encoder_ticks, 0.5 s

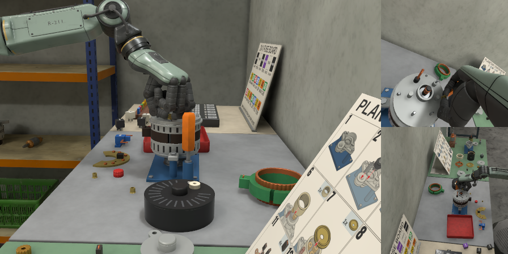R joints 17 5 96 -25 -70 40, 568 -225 135, 3 -5 -100, 57 -82 5, 0, tips 22 41 128, 25 65 131, 8 52 80, -13 49 71. Torso joints 817. Base. Camera 238 -950 323, 45 86 -25, 89 -46 2
2246,2106,3139,1761,1257,2506,0,22,41,128,25,65,131,8,52,80,-13,49,71,817,0,0,2048

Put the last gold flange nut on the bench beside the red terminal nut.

2246,2108,3173,1766,1224,2489,0,23,46,127,26,61,129,8,54,77,-13,51,68,817,0,0,2048
